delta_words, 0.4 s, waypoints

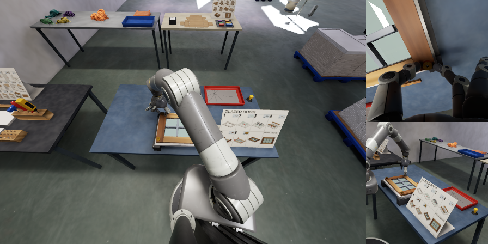R -164 760 577, 0 100 0, -91 0 41, 30, tips 0 -28 176, 30 123 159, 0 26 178, -30 125 157. Base. Head 11 57. Camera 1681, 0 84 54, 100 0 0

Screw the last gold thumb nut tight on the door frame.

R left 1 ccw 50 close 9t500505500i500502499m500495500r500500500 B500500500 E500500
